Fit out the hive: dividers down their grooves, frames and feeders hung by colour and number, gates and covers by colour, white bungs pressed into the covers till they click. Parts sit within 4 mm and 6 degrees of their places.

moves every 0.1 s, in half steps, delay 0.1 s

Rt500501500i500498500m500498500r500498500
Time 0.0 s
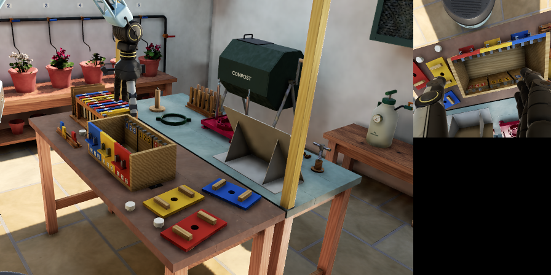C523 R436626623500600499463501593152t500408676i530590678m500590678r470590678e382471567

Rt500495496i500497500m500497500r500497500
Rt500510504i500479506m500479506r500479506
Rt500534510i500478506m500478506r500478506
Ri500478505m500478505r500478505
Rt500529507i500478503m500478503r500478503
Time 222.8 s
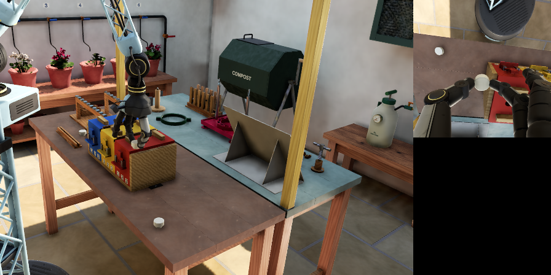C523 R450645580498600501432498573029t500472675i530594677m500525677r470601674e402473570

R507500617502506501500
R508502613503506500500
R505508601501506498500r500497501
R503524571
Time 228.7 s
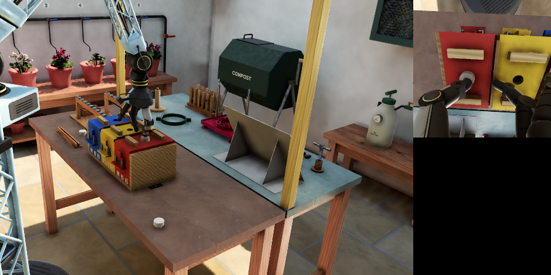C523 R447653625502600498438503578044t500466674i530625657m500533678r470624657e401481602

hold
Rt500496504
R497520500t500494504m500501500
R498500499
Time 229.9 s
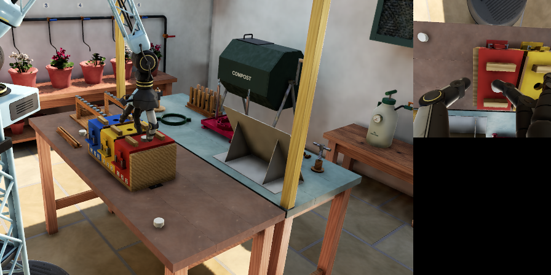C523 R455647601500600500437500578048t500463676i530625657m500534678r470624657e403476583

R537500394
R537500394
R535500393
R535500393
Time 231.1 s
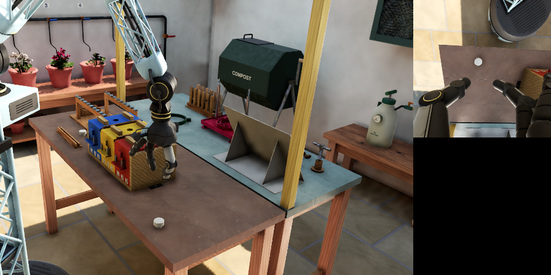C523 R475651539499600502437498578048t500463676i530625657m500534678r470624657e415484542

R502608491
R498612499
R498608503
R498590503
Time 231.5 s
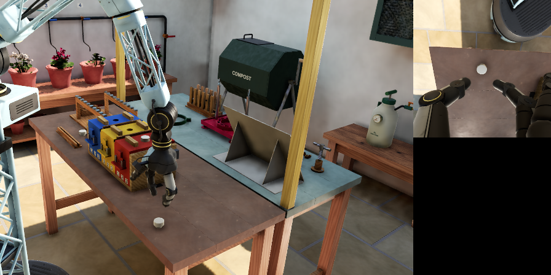C523 R476676535498600501437498578048t500463676i530624657m500534678r470624657e429499538

R499566502
R499536502
hold
R500500500
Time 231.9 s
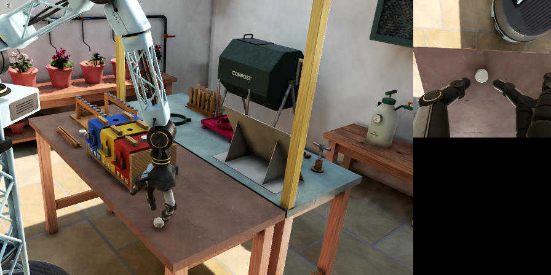C523 R476688535499600501437498578048t500463676i530624657m500534678r470624657e437511537

hold
R500502500
R499514502
R497526500
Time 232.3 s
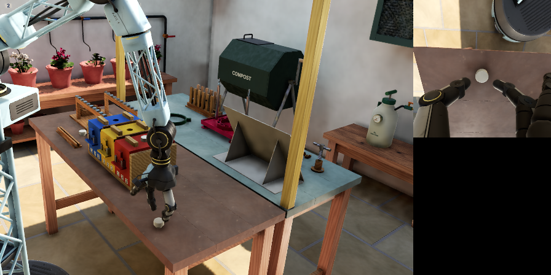C523 R476688535499600501437499578048t500463676i530624657m500534678r470624657e437511537

R498530499
R498528499
R500526500
R499522502
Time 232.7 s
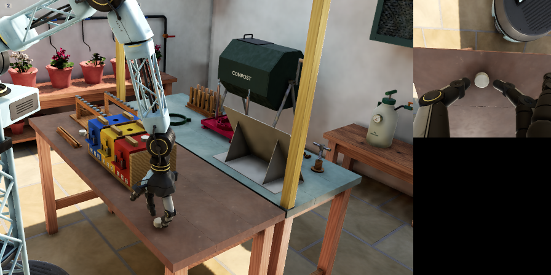C523 R476693535499600501437499578048t500463676i530624657m500534678r470624657e439515537

R499514502
hold
hold
hold
hold
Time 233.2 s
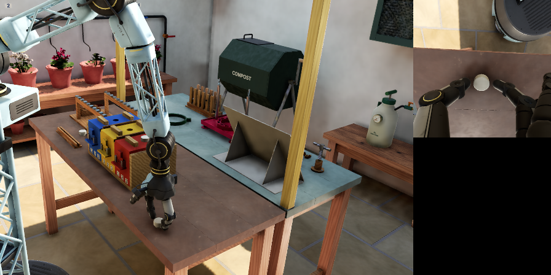C523 R476697535499600501437499578048t500463676i530624657m500534678r470624657e441518537

Rt500504500m500497500
Rt500507500m500493500
Rt500510500m500490500
Rt500505500m500495500
Rt500505500m500496500
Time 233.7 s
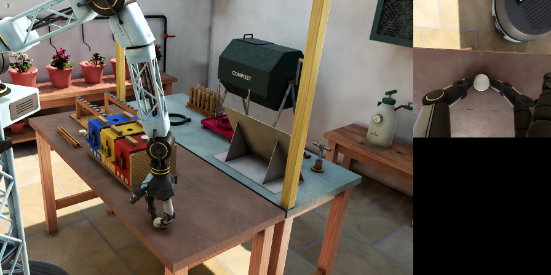C523 R476697535499600501437499578034t500470676i530624657m500527678r470624657e441518537

Rt500503499i500499501m500494498r500499501
Rt500509497i500493505m500485495r500495504
Rt500514495i500493506m500477492r500493506
R500496500t500514495i500492506m500478492r500492506
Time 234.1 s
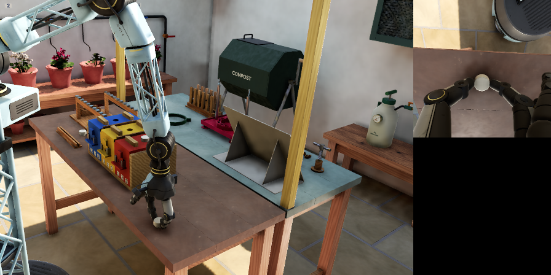C523 R476697535499600501437499578030t500472676i530620660m500525677r470622659e441518537

R500490500t500515495i500492506m500478492r500492506
R500476500i500492506r500492506
R500456500i500492505r500492505
R500432500i500492505r500492505
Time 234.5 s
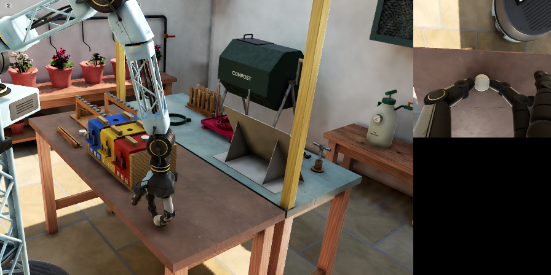C523 R476694535499600501437499578029t500472675i530613666m500525677r470613666e440516537

R501406498i500492505r500492505e454426510
R498390499i500492505r500492505
R500384500i500492504r500492504
R500386500i500494503r500491504
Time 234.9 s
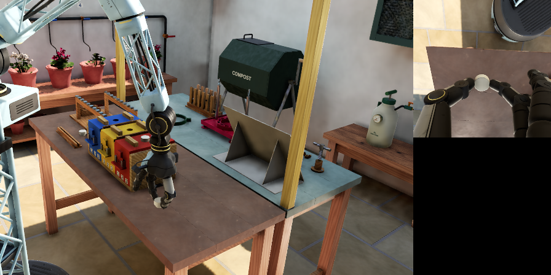C523 R476676535500600501437499578029t500472675i530603672m500525677r470604672e431502538

R500386500i500495502
R495394516
R483410545
R470440573
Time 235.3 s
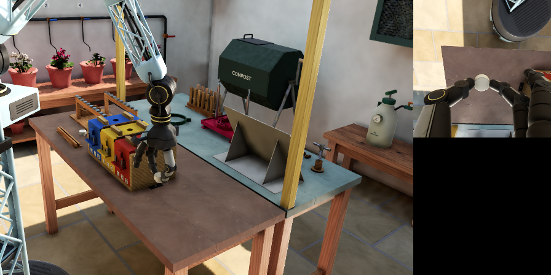C523 R475651537500600501437499578029t500472675i530596676m500525677r470595675e416485540

R462472594
R457494604
R456500605
R455500607
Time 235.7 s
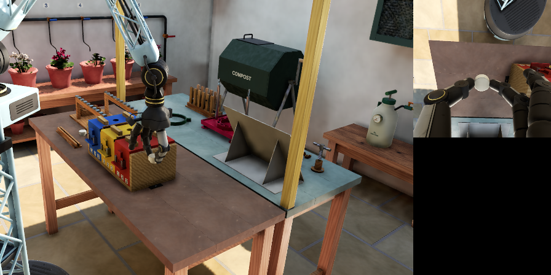C523 R467645556499600501437499578029t500472675i530596676m500525677r470595676e409478551

R455500607e484488569
R455500607
R455500607
R456500605
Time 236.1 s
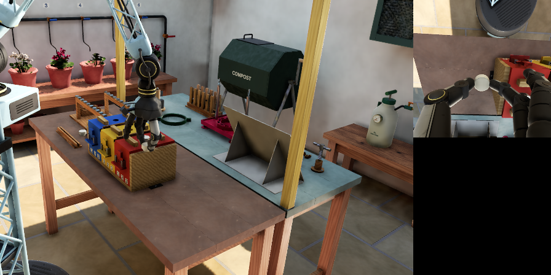C523 R458645579499600501437499578029t500472675i530596676m500525677r470595676e406475565

R456500605
R455500607
R455500607
R455498607
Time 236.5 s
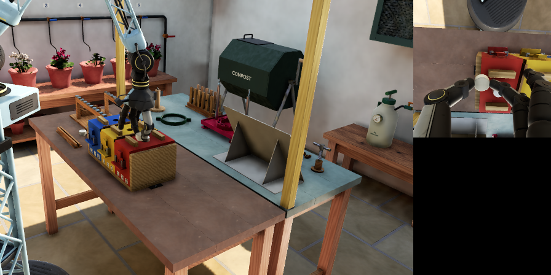C523 R449645601499600501437499578029t500472675i530596676m500525677r470595676e401474579

R456498605
R456500605
R456500605
R457502604
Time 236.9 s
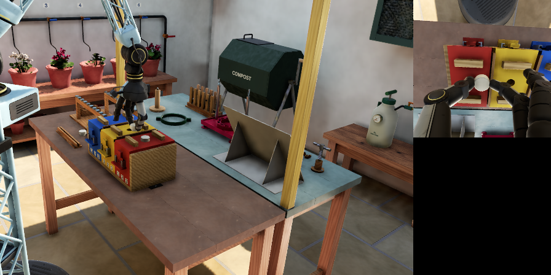C523 R442645620499600501437499578029t500472675i530596676m500525677r470595676e396474592

R459504598
R468516577
R480534548
R491536521
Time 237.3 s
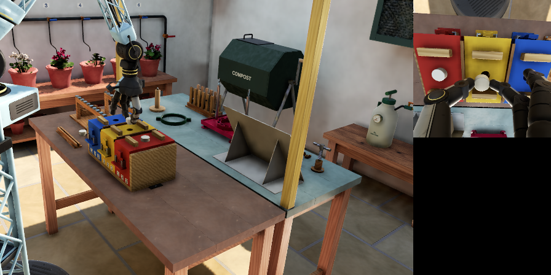C523 R433647642500600501437499578029t500472675i530596676m500525677r470595676e392476604

R496520505
R500504500
hold
R500500500
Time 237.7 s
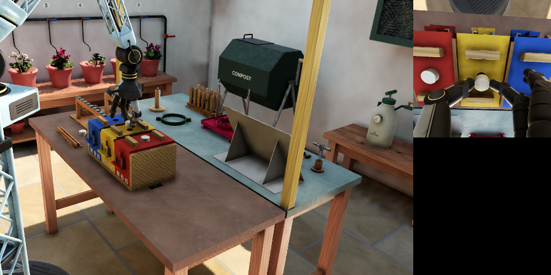C523 R433651643499600501437499578029t500472675i530596676m500525677r470595676e394479608

R500502500
R498506499
R500510497
R500512497
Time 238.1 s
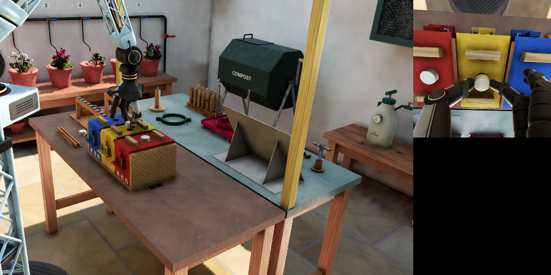C523 R433652643499600501437499578029t500472675i530596676m500525677r470595676e395480608

R500512497
R500512500
R500512500
R500510500
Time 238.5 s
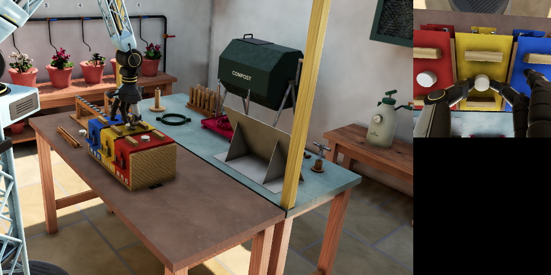C523 R433655643499600501437499578029t500472675i530596676m500525677r470595676e396481609

R500506500
R500504500
hold
hold
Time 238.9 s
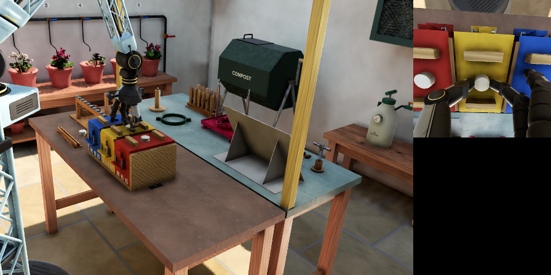C523 R433656643499600501437499578029t500472675i530596676m500525677r470595676e397482610

Rt500512496i500499500m500481493
Rt500505499m500492498
Rt500499500i500501500m500500501
Ri500501500m500501500
Rt500499500
Rt500499500m500500499
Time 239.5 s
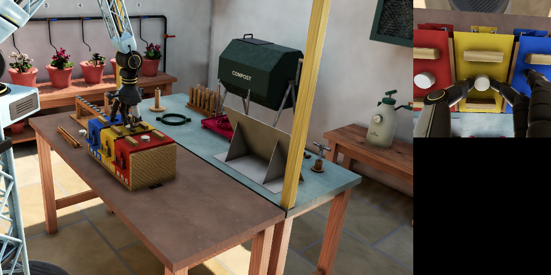C523 R433656643499600501437499578032t500471675i530596676m500527678r470595676e397482610

Rt500497500i500502499m500502500r500502499
Rt500493500i500508496m500506500r500508496
Rt500492500i500517491m500506500r500515492
Rt500492500i500519488r500521488
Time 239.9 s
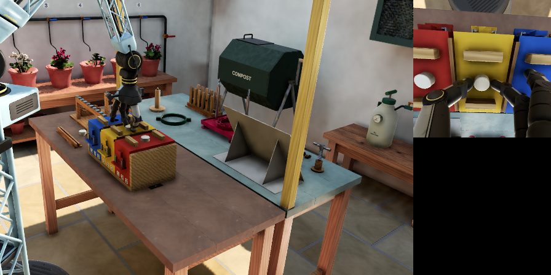C523 R433656643499600501437499578037t500469675i530598675m500529678r470597674e397482610

R500498500i500516489r500516490
R500488500i500512490r500512491
R499474502t500500501i500508493r500508493
R496468505t500502500i500505496r500506495
